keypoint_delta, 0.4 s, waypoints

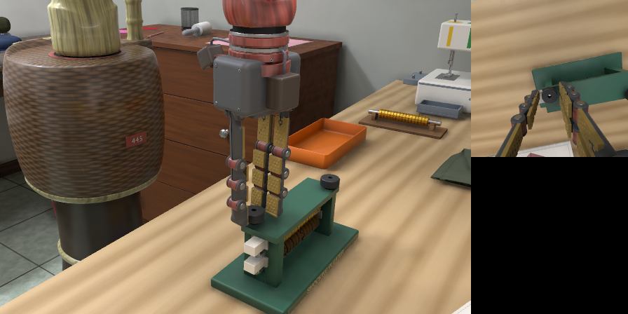R 25 263 498, 0 100 1, 71 0 71, 35. Camera 383, 0 38 93, 100 -1 0

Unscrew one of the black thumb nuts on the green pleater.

R499501500486499545517499453
